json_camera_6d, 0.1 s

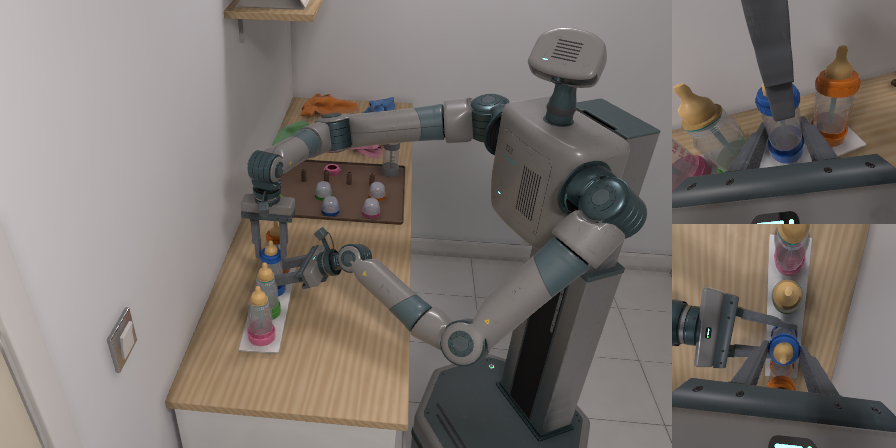R -171 77 1614, -1 83 56, -99 -9 12, 56. L -176 135 1655, -87 19 46, 30 -54 79, 58. Base. Camera 1111, 1 -82 -57
{"right": {"position": [-0.171, 0.077, 1.614], "rotation": [-0.150, 0.557, -0.817, -0.989, -0.091, 0.120], "gripper": 0.056}, "left": {"position": [-0.176, 0.135, 1.655], "rotation": [-0.398, -0.822, -0.408, 0.298, -0.537, 0.789], "gripper": 0.058}, "base": [0.000, 0.000, 0.000]}

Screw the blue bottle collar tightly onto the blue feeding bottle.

{"right": {"position": [-0.170, 0.077, 1.614], "rotation": [0.041, 0.564, -0.825, -0.999, 0.019, -0.037], "gripper": 0.068}, "left": {"position": [-0.177, 0.136, 1.655], "rotation": [-0.397, -0.821, -0.411, 0.297, -0.538, 0.789], "gripper": 0.052}, "base": [0.000, 0.000, 0.000]}
